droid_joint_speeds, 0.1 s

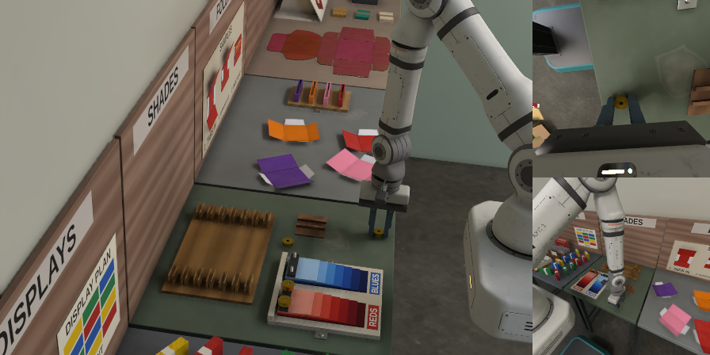R joints 38 45 134 7 2 46, 342 -217 16, 0 0 -100, 100 -2 0, 24. Torso joints 603. Base. Camera 413 1366 1067, 11 -85 -51, -99 -16 5

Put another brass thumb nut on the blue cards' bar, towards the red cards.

[-0.01, -0.06, 0.02, -0.05, 0.03, 0.02, 1.00, 0.001, 0.000, 0.000, 0.00]
